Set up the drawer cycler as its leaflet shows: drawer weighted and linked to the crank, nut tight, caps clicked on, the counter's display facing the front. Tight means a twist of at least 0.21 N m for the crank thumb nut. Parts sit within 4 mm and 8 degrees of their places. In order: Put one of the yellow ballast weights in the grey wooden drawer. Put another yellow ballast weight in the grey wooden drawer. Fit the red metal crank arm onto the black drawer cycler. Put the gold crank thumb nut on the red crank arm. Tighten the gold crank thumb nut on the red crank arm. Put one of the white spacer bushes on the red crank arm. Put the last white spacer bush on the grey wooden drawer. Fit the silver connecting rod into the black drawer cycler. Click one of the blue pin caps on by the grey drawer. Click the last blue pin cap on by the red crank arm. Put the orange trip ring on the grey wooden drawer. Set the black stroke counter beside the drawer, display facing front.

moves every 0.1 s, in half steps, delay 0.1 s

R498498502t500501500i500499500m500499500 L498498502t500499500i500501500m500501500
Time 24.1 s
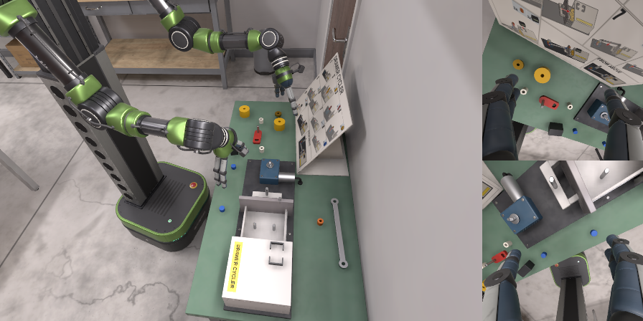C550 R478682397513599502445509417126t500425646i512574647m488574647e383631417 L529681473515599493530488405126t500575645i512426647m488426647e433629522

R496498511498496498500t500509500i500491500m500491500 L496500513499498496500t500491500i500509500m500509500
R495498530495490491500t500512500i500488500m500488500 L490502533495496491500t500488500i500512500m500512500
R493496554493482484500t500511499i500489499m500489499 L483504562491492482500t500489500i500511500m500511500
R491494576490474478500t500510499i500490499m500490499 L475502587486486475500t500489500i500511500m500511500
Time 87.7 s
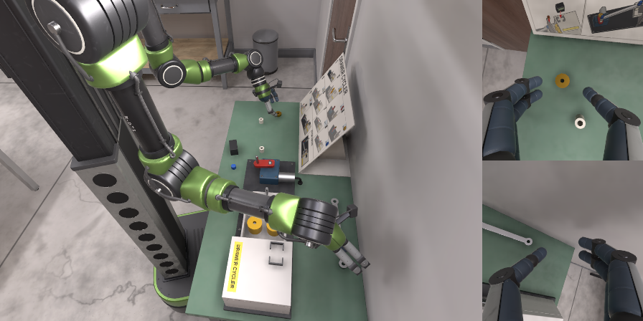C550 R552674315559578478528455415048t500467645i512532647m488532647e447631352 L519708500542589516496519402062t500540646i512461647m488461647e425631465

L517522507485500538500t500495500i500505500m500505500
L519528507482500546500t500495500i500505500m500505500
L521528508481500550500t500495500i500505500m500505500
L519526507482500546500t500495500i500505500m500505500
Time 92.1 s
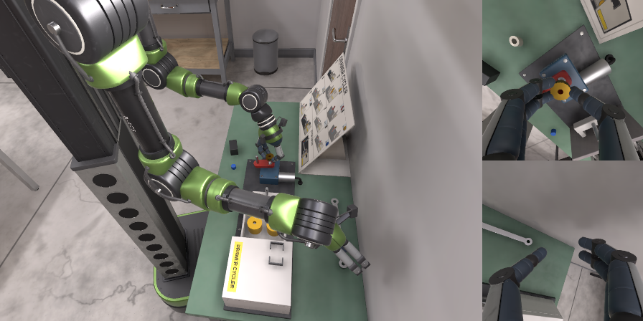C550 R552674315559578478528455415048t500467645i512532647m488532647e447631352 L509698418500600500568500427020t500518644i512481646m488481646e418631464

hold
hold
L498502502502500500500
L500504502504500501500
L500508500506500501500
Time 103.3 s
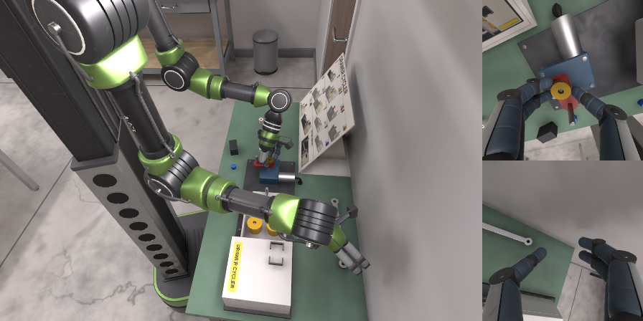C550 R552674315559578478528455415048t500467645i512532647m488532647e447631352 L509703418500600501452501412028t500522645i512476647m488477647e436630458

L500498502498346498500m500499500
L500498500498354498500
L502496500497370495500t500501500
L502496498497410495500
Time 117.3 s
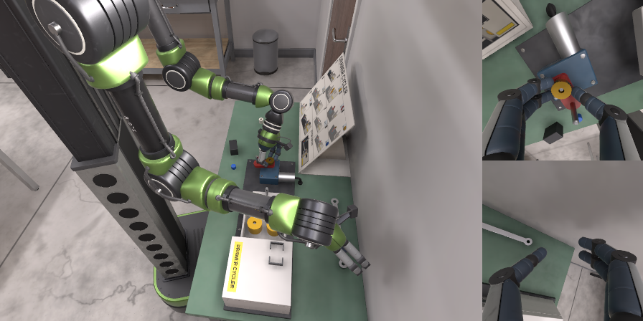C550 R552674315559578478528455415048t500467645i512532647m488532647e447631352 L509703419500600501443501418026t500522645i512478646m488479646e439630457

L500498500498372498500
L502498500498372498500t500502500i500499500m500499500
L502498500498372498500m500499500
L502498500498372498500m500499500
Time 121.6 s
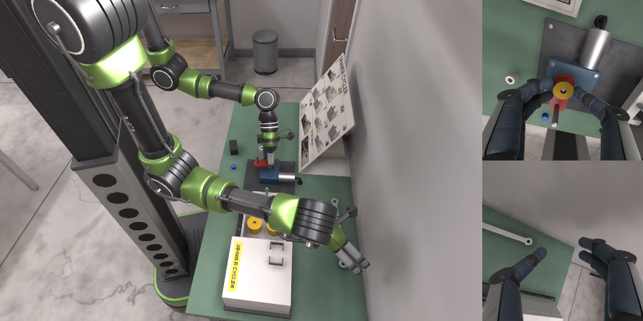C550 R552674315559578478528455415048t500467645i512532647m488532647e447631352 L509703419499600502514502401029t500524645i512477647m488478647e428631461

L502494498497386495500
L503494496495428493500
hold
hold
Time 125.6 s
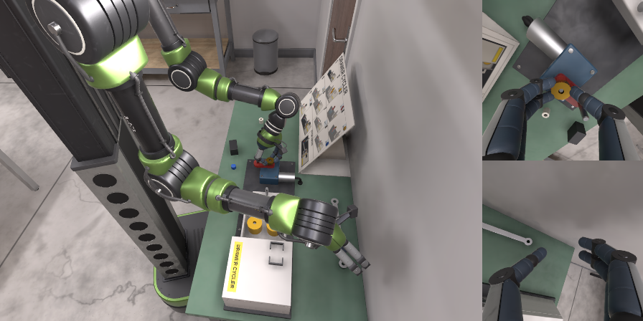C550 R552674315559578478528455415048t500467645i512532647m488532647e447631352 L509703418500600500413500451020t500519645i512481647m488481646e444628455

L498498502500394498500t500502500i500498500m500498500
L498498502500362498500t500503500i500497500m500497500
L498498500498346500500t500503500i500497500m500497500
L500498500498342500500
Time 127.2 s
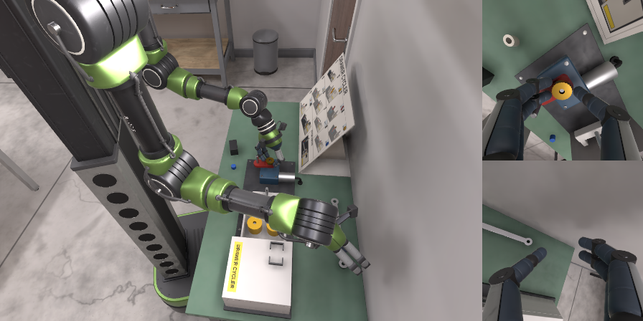C550 R552674315559578478528455415048t500467645i512532647m488532647e447631352 L509703419500600500569500427033t500525645i512476647m488476647e419631464

L498498500500504500500m500505500
L498498500500512500500t500496500m500505500
L498498500500530500500t500496500i500504500m500505500
L498500502500552500500t500497499i500504499m500503499
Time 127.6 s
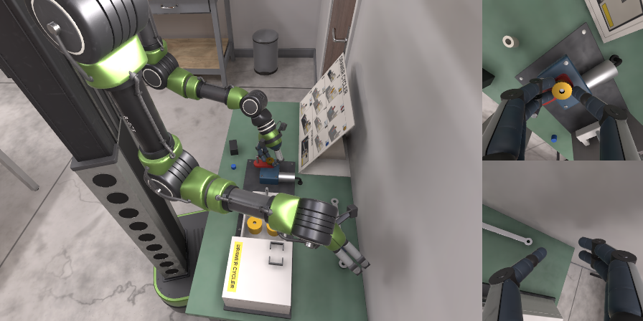C550 R552674315559578478528455415048t500467645i512532647m488532647e447631352 L509703418500600500566500425024t500522645i512480647m488480647e419631464

L496500501500586500500t500491497i500509497m500507498
L496500501500614500500t500486494i500512495m500510496
L496498499500632500500i500511496m500509497
L494498499498640502500t500485494
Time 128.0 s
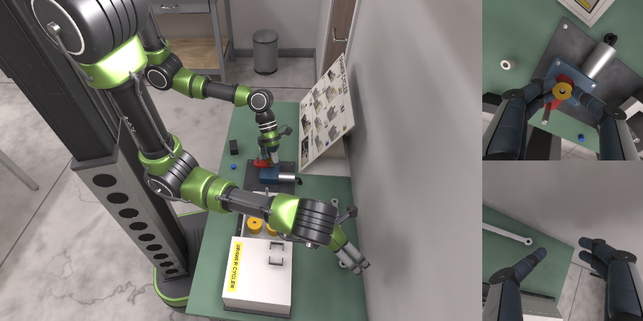C550 R552674315559578478528455415048t500467645i512532647m488532647e447631352 L509703419500600501525501403020t500520645i512483646m488483646e423631463

L494498501498644502500i500511496m500509497
L494496501498644502500t500485494i500512495m500510496
L493496503500644502500t500485494i500513495
L493496503499632504500t500484494i500514495m500511496
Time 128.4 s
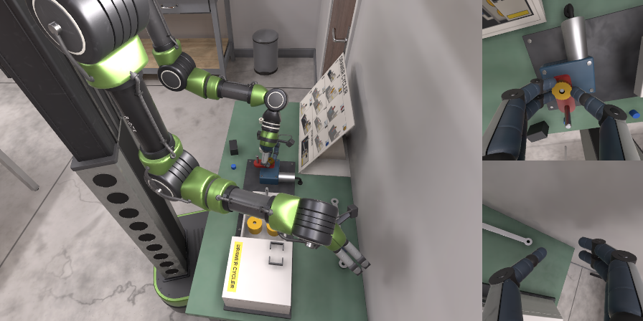C550 R552674315559578478528455415048t500467645i512532647m488532647e447631352 L509703419501600501449501414020t500520644i512482646m488483646e434630459

L494496501499594504500
L494496501499552504500t500483494i500515495m500512496
Lt500484494
hold
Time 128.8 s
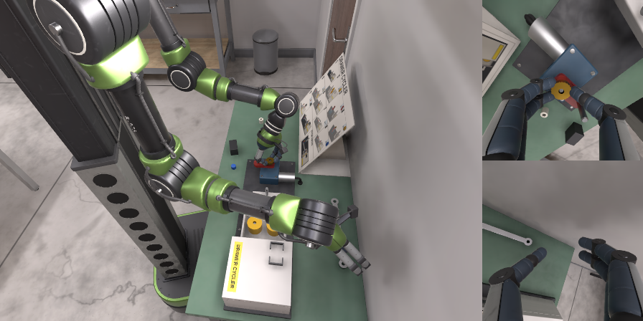C550 R552674315559578478528455415048t500467645i512532647m488532647e447631352 L509703419500600500414500450020t500519644i512482647m488482646e443629455

hold
L498498502500500500500t500487495i500515495m500512496
hold
hold
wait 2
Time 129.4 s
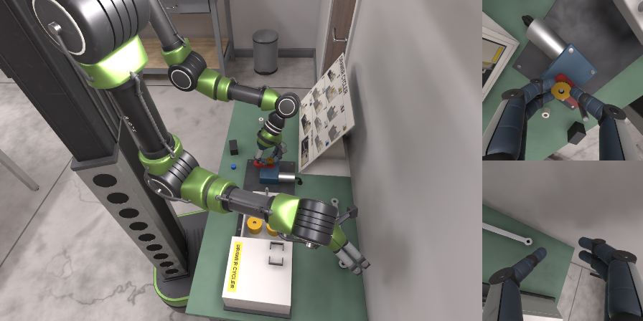C550 R552674315559578478528455415048t500467645i512532647m488532647e447631352 L509703419500600500412500452020t500519644i512481647m488482646e444628455

L498498502500500500500
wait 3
L496498501500492500500t500491497i500510496m500508497
L496498501500478500500t500498499i500502499m500502499
L496498501500438500500t500501500i500499500m500499500
L496498501500396500500t500502500i500498500m500498500
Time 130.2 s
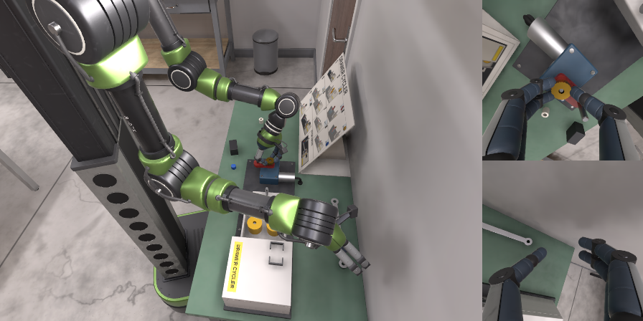C550 R552674315559578478528455415048t500467645i512532647m488532647e447631352 L509703419500600500414500449021t500519644i512481647m488481646e444628455

L498498500500362498500t500503500i500497500m500497500
L498498500498346498500t500503500i500497500m500497500
L500498500498342498500
L500498500496342497500i500497500m500498500
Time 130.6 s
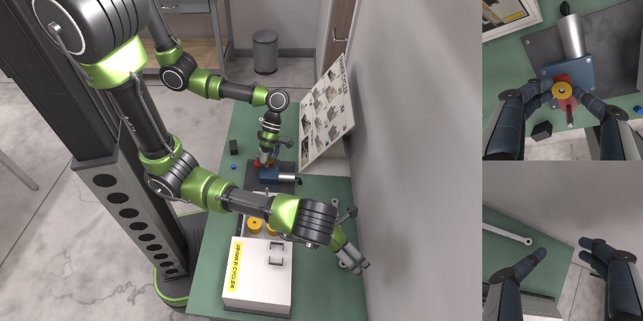C550 R552674315559578478528455415048t500467645i512532647m488532647e447631352 L509703419500600502461502408028t500523645i512478647m488478646e434630459

L502496500496348497500i500498500
L502496500497356495500t500501501m500499500
L502496498497386495500
L503496496497430495500
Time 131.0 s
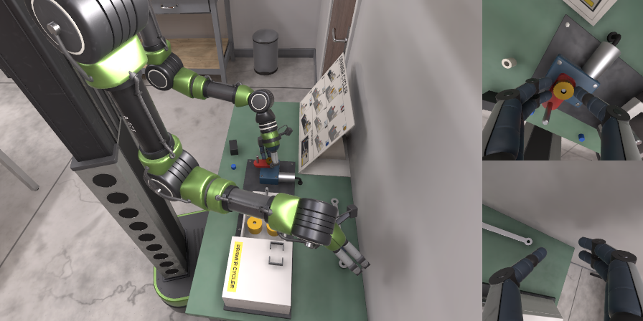C550 R552674315559578478528455415048t500467645i512532647m488532647e447631352 L509703419498600502543502410032t500525645i512475647m488476646e422631463

hold
L500498500
hold
hold
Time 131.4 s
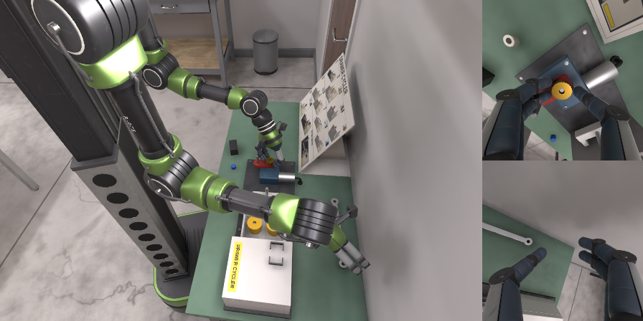C550 R552674315559578478528455415048t500467645i512532647m488532647e447631352 L509703418499600500568501427032t500525646i512475647m488476647e419631464

L498498502500504498500t500495500i500506500m500505500
L498498502500510498500
L498498502500528500500t500495500i500506500m500505500
L496500499500550500500t500499500i500501500m500501500
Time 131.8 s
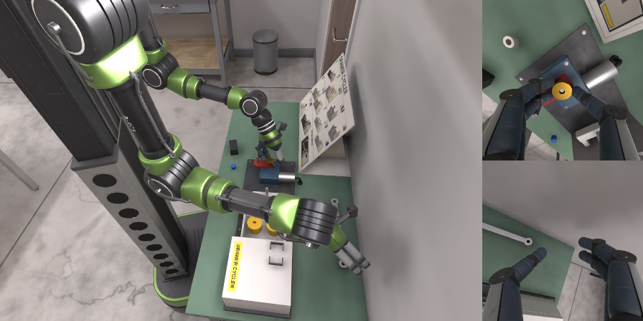C550 R552674315559578478528455415048t500467645i512532647m488532647e447631352 L509703419500600500566500425025t500522646i512480647m488480647e419631464

L496500501500582502500t500492497i500505498m500505498
L494500501500612502500t500485494i500510496m500509497
L496498499498630502500t500483493i500512495m500511496
L494498499498640500500m500509497
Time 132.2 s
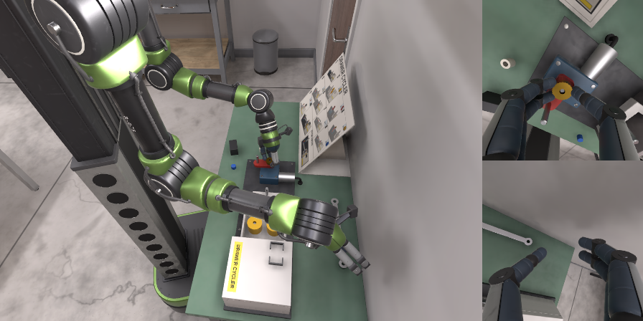C550 R552674315559578478528455415048t500467645i512532647m488532647e447631352 L509703418500600501527501404021t500520645i512482646m488482646e423631463

L494496501498642502500t500483494i500512496m500510497
L493496503498644502500t500485495i500511497
L493496503500644502500t500484494i500512496m500511496
L493496503500636502500t500486495i500511496m500509497
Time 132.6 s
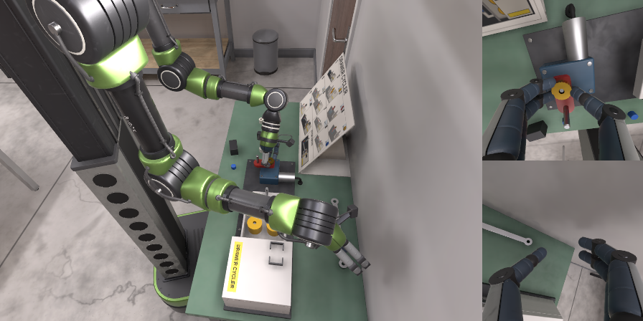C550 R552674315559578478528455415048t500467645i512532647m488532647e447631352 L509703418501600501450501413020t500519645i512482646m488482646e434630459

L493496503499600504500i500512496m500510497
hold
hold
hold
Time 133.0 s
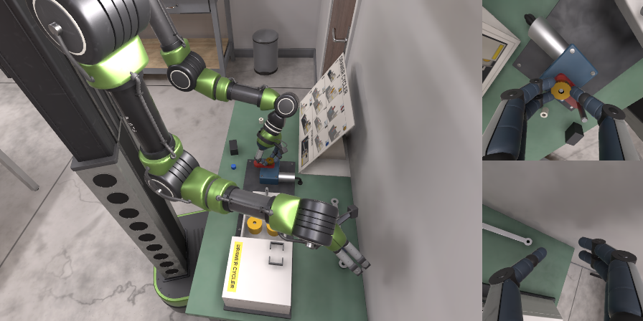C550 R552674315559578478528455415048t500467645i512532647m488532647e447631352 L509703419500600500414500450020t500519645i512481646m488482646e443629455

hold
hold
L498498502500500500500
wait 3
L498498502500500500500
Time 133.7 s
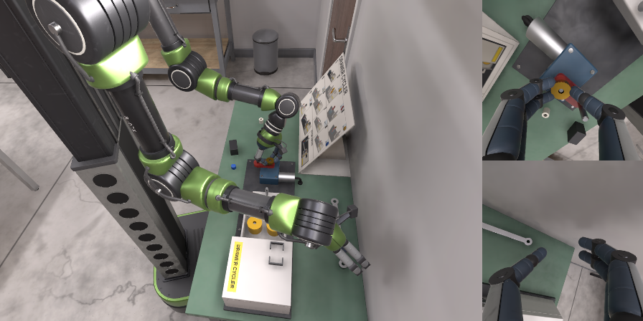C550 R552674315559578478528455415048t500467645i512532647m488532647e447631352 L509703419500600500412500452020t500519645i512481647m488482646e444628455

hold
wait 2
L496498501500492500500t500491497i500509497m500508497
L496498501500478500500t500497499i500503499m500502499
L496498501500438500500t500501500i500499500m500499500
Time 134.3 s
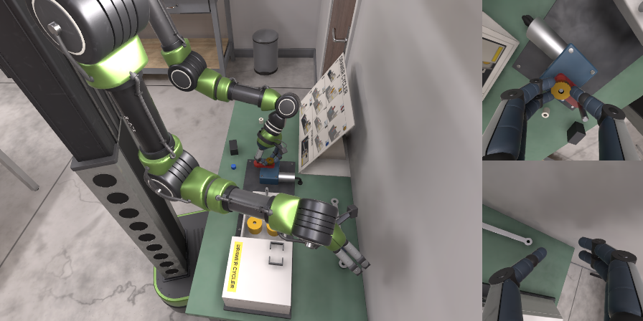C550 R552674315559578478528455415048t500467645i512532647m488532647e447631352 L509703419500600500413500450021t500519645i512481647m488481646e444628455

L498498502500396498500t500502500i500498500m500498500
L498498502500362498500t500503500i500497500m500497500
L498498500498346498500t500503500i500497500m500497500
L500498500496340497500t500503500i500497500
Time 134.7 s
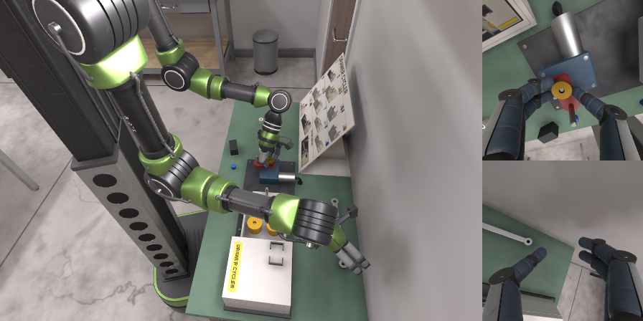C550 R552674315559578478528455415048t500467645i512532647m488532647e447631352 L509703419500600502452502412027t500522645i512478647m488478646e438630458

L502498500496340497500t500502500
L502496500496348497500m500499500
L502496498496356497500m500499500
L502496498497388495500
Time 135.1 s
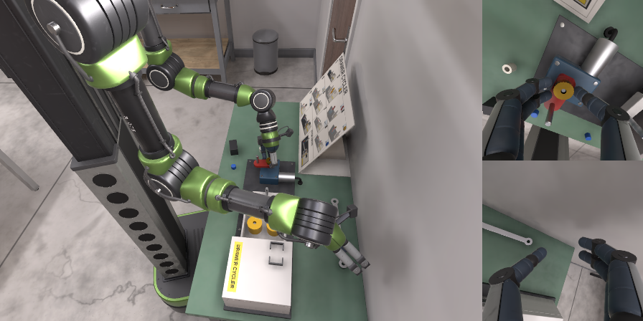C550 R552674315559578478528455415048t500467645i512532647m488532647e447631352 L509703419498600502535502406032t500525645i512476647m488476647e424631462

L503496496497430495500
hold
hold
Lt500501500
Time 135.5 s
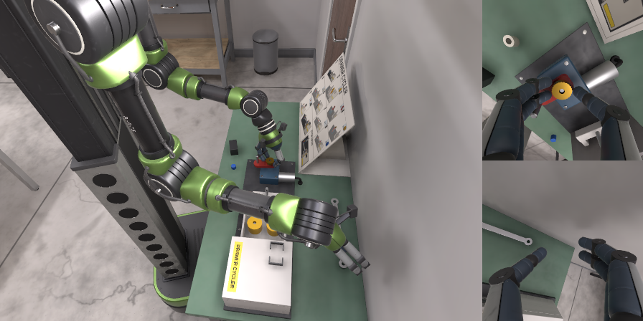C550 R552674315559578478528455415048t500467645i512532647m488532647e447631352 L509703418499600500568501427032t500525645i512475647m488476647e419631464

hold
hold
L498498502500504498500t500496500i500506500m500505500
L498498502500512500500
L498498502500528500500t500496500i500506500m500505500
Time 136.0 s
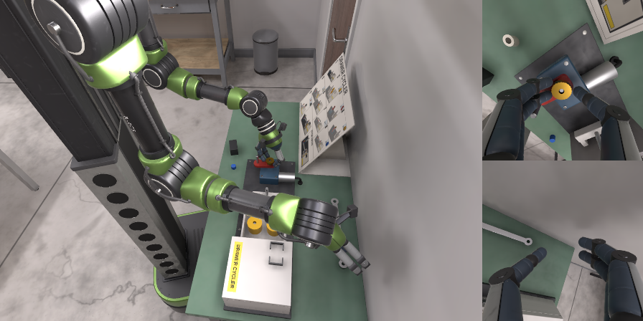C550 R552674315559578478528455415048t500467645i512532647m488532647e447631352 L509703418500600500568500427029t500524645i512478647m488478647e419631464

L498500502500550500500t500496500i500504500m500504500
L496500501500582500500t500498500i500501500m500501500
L494500501500612500500t500492497i500507497m500506498
L494498499500632502500t500484494i500513495m500512496
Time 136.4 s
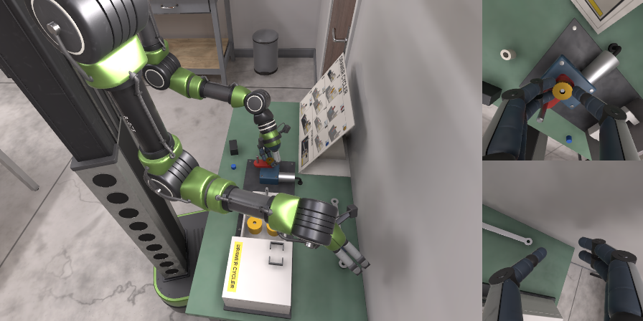C550 R552674315559578478528455415048t500467645i512532647m488532647e447631352 L509703419500600501543501410024t500522646i512481647m488481647e421631463

L494498499498640502500t500481492i500514495m500513495
L494498501498642502500t500483493m500511496
L494498501498644502500
L493496503498644502500t500484494
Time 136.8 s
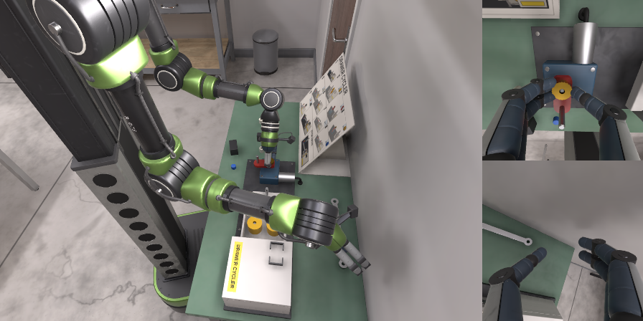C550 R552674315559578478528455415048t500467645i512532647m488532647e447631352 L509703419501600501469501405020t500520644i512482646m488483646e431631460

L493496503499636504500
L493496503499598504500
L494496501499556504500
hold
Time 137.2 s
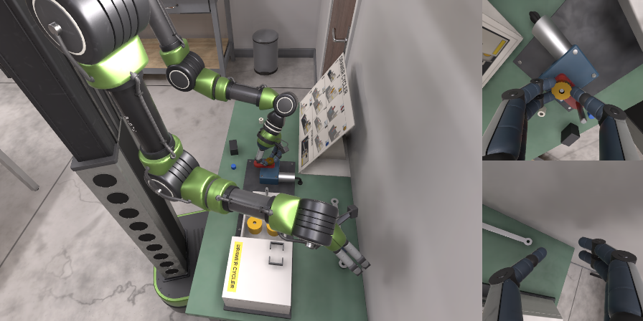C550 R552674315559578478528455415048t500467645i512532647m488532647e447631352 L509703419501600500416501446020t500519644i512482647m488483646e442629456

hold
hold
Lt500486495
L498498502500500500500
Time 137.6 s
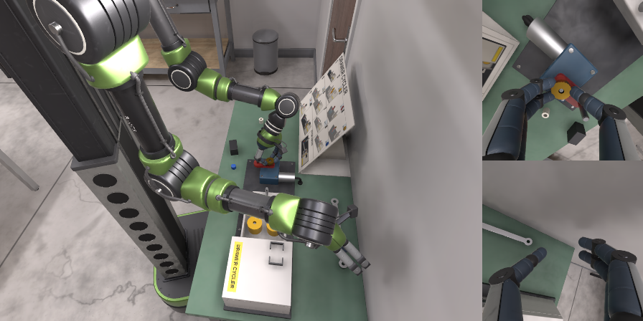C550 R552674315559578478528455415048t500467645i512532647m488532647e447631352 L509703419500600500413500451020t500519644i512481647m488482646e444628455

hold
hold
hold
L498498502500500500500
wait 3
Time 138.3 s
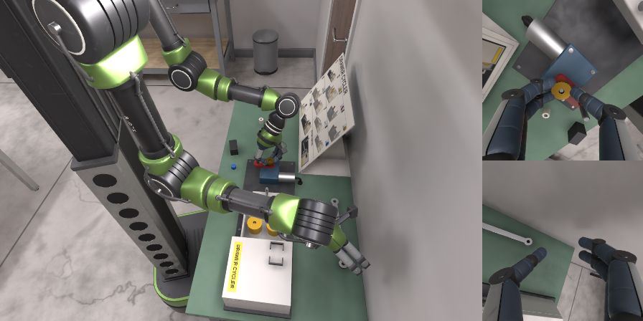C550 R552674315559578478528455415048t500467645i512532647m488532647e447631352 L509703419500600500412500452020t500519645i512482647m488482646e444628455

L496498501500492500500t500490497i500510497m500508498
L494498501500478500500t500497499i500503499m500503499
L496498501500438500500t500501500i500499500m500499500
L496498501500396500500t500502500i500498500m500498500
L498498500500362498500t500503500i500497500m500497500
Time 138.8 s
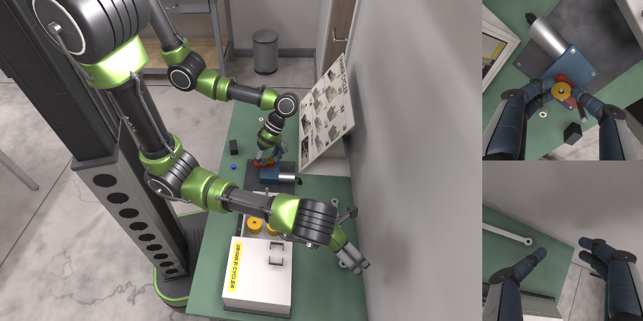C550 R552674315559578478528455415048t500467645i512532647m488532647e447631352 L509703419500600500418500443023t500520645i512480647m488481647e443629456

L498498500498346498500t500503500i500497500
L500498500498340498500t500503500m500498500
L502498500496340497500t500501500i500497500m500498500
L502496500496346497500t500501500i500498500m500498500
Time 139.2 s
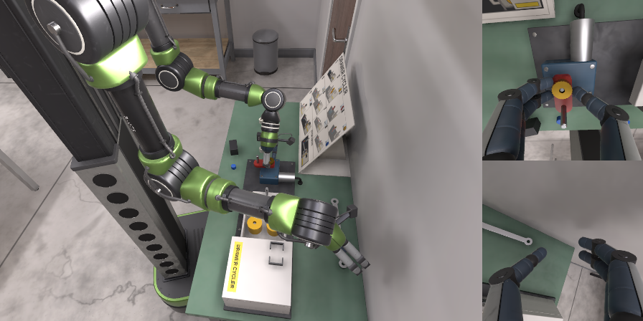C550 R552674315559578478528455415048t500467645i512532647m488532647e447631352 L509703419500600502482502402029t500524645i512477647m488478647e431631460

L502496500496356497500
L502496498497388495500
L503496496497430495500
hold
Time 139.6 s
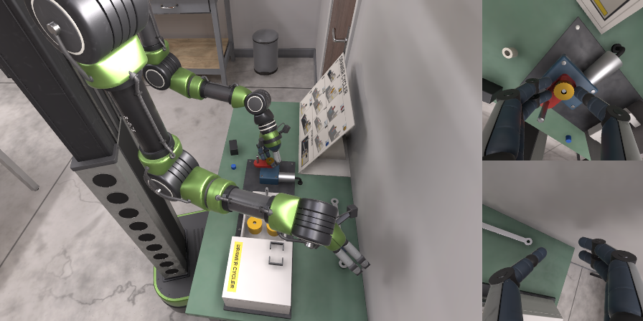C550 R552674315559578478528455415048t500467645i512532647m488532647e447631352 L509703419498600501558502418032t500525645i512475647m488476647e420631463

hold
hold
Lt500500501
hold
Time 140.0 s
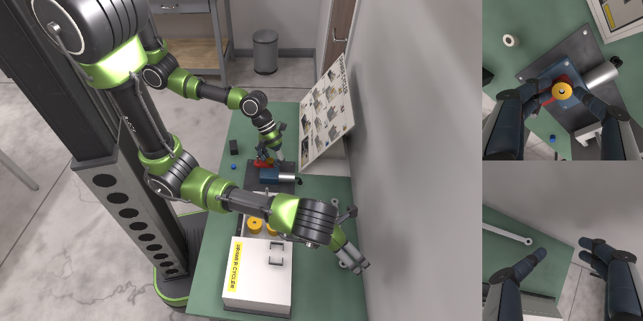C550 R552674315559578478528455415048t500467645i512532647m488532647e447631352 L509703418500600500569500427032t500525645i512475647m488476647e419631464

Lt500496501i500506500m500505500
L498498502500504500500t500495500
L498498502500512500500t500494500i500506500m500505500
L498498502500530500500t500496499i500503499m500502499
L496500501500552500500t500491497i500506498m500506498
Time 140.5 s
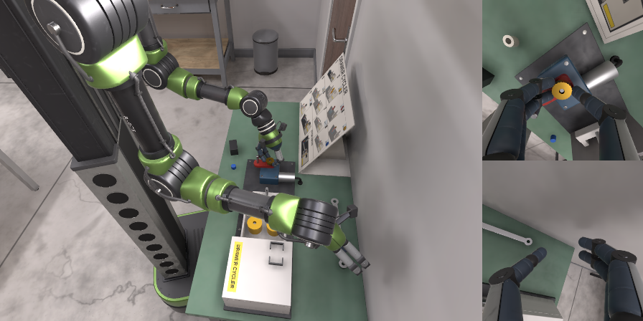C550 R552674315559578478528455415048t500467645i512532647m488532647e447631352 L509703418500600500567500426024t500521646i512480647m488480647e419631464

L496500501500578500500t500487494i500510496m500509496
L494500501500600500500t500487495m500509497
L494498501498614500500t500486495i500509497
L494498501498622502500t500484494i500511496m500510497
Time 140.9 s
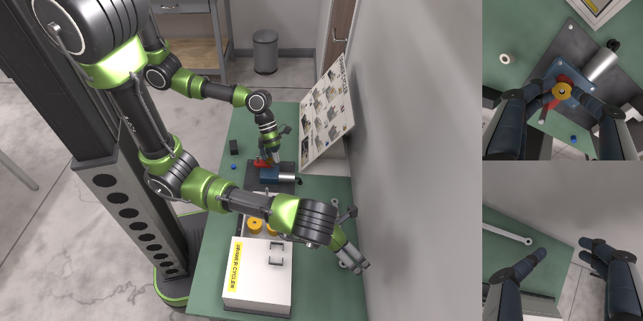C550 R552674315559578478528455415048t500467645i512532647m488532647e447631352 L509703418500600501537501407021t500520645i512482646m488482646e423631463

L494498501498622502500t500483494i500512496m500511497
L494496501500622502500
L493496503500622502500
L493496503500614502500
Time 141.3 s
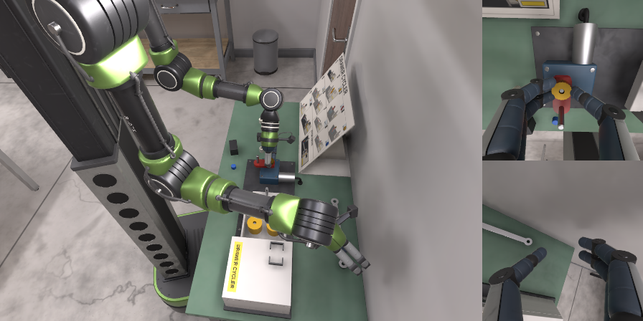C550 R552674315559578478528455415048t500467645i512532647m488532647e447631352 L509703418501600501471501404020t500519645i512482646m488482646e432631460

L493496503500582502500t500485494i500512496
hold
Lt500486495i500511496m500510496
hold
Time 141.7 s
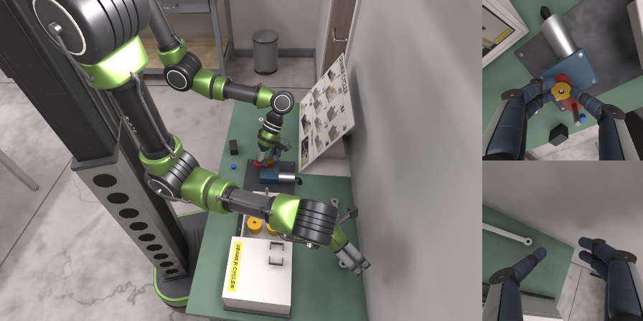C550 R552674315559578478528455415048t500467645i512532647m488532647e447631352 L509703418501600500428501430020t500519645i512481647m488482646e440629457

Lt500487495
L498498502500500500500m500510497
hold
Lt500488496
hold
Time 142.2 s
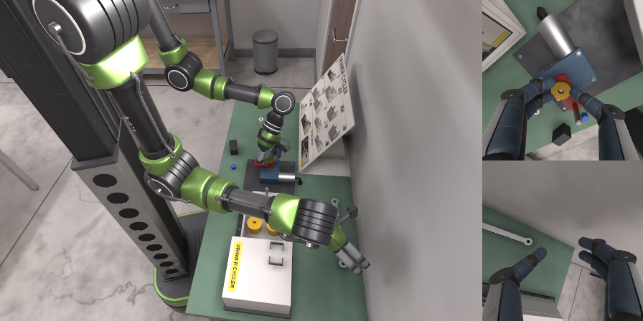C550 R552674315559578478528455415048t500467645i512532647m488532647e447631352 L509703418500600500426500433020t500518645i512481647m488481646e441629457

hold
L498498502500500500500
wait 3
L496498501500492500500t500492497i500508498m500507498
L496498501500480500500t500498500i500502500m500502500
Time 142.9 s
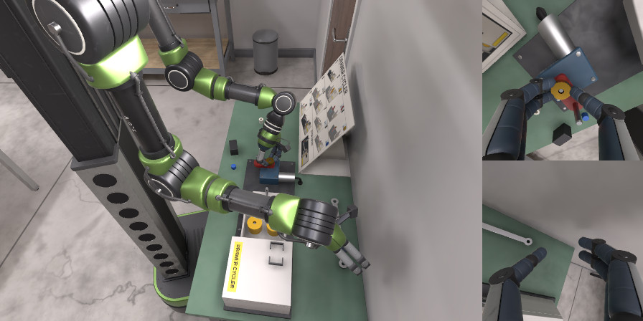C550 R552674315559578478528455415048t500467645i512532647m488532647e447631352 L509703418500600500426500433020t500519645i512481646m488481646e441629457

L496498501500446500500t500501500i500499500m500499500
L498498502500414500500t500503500i500498500m500498500
L498500502500388500500t500503500i500497500m500497500
L500498502500376500500t500504500i500497500m500497500
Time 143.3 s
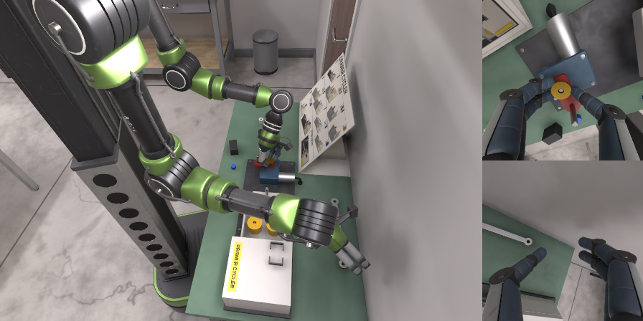C550 R552674315559578478528455415048t500467645i512532647m488532647e447631352 L509703418500600501442500419025t500521645i512479647m488479647e438630458

L500498500498372498500
L502498500498370498500
L502498500498370498500t500501500m500499500
L502496500498378498500t500501500
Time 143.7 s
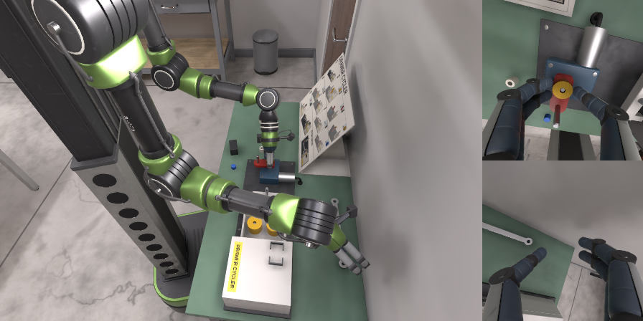C550 R552674315559578478528455415048t500467645i512532647m488532647e447631352 L509703419499600501506502400031t500524645i512476647m488477647e427631461

L502496498497412495500
L501496496497450495500
hold
hold
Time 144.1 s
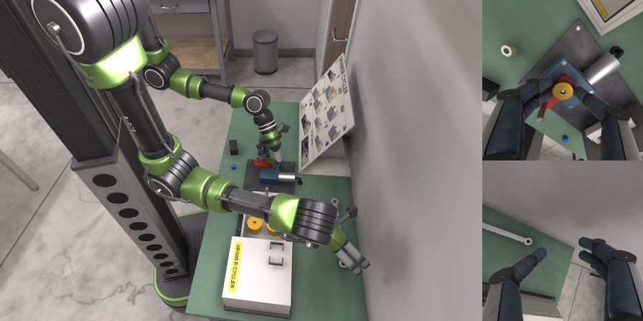C550 R552674315559578478528455415048t500467645i512532647m488532647e447631352 L509703419499600500557501418032t500525645i512476647m488476647e420631463

hold
L498498502
Lt500492500i500510500m500509500
Lt500498499i500503499m500503499
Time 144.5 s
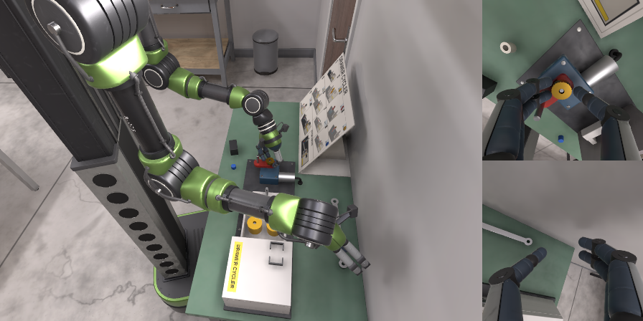C550 R552674315559578478528455415048t500467645i512532647m488532647e447631352 L509703418500600500559500419032t500525645i512476647m488476647e420631464

Lt500490497i500509497m500509497
Lt500497499i500504499m500503499
Lt500488497i500510498m500509498
Lt500480492i500517494m500515495
Lt500476489i500520492m500518493
hold
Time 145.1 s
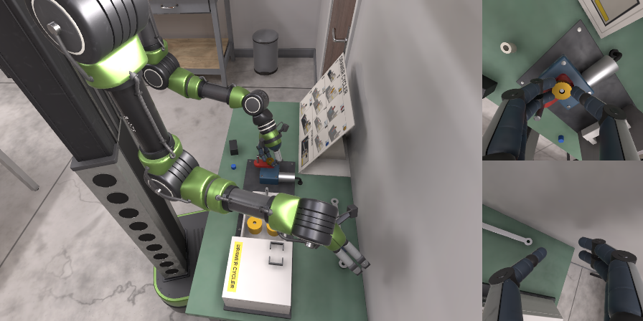C550 R552674315559578478528455415048t500467645i512532647m488532647e447631352 L509703419500600500559500419021t500520645i512482647m488482646e420631464

L498498502500502500500
L498498502500508500500t500478490
L498498502500516500500
L496498501500526500500
